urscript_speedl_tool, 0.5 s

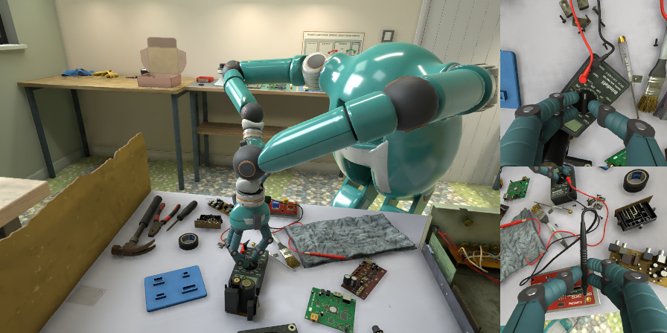R 19 441 824, 3 82 -57, -94 22 27, 4, tips 0 -10 145, 12 11 146, -12 11 147. L 8 478 553, 1 100 -2, 92 0 39, 11, tips 0 14 145, 12 -14 146, -12 -14 146. Base. Camera 525, 1 41 91, 100 -2 0

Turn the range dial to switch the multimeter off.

speedl(in_tool([0.000, 0.000, 0.000, 0.00, 0.00, 0.00]), a=5) # right
rq_move(255) # right
set_thumb([0.000, 0.000, 0.000]) # right
set_index([0.000, 0.000, 0.000]) # right
set_middle([0.000, 0.000, 0.000]) # right
speedl(in_tool([0.000, -0.001, 0.002, 0.00, 0.00, 0.00]), a=5) # left
rq_move(246) # left
set_thumb([0.000, 0.001, 0.003]) # left
set_index([0.000, 0.000, 0.002]) # left
set_middle([0.000, 0.003, 0.003]) # left
set_base([0.000, 0.000, 0.000])
